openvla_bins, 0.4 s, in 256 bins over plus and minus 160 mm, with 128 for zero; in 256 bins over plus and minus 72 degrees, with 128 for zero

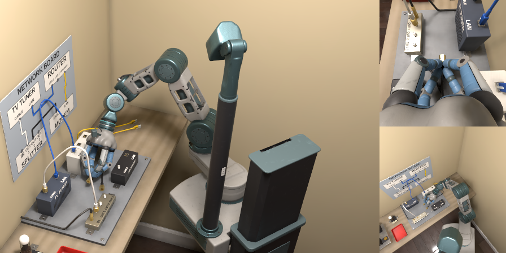R -347 164 1808, -27 96 -9, -54 -7 84, 8, tips 0 -14 157, 14 0 157, 0 13 156, -13 0 156. Base. Camera 1312, 7 -79 -61

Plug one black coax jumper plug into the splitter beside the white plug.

132 114 100 156 132 123 0 128 128 128 128 128 128 128 128 128 128 128 128 128 128 128
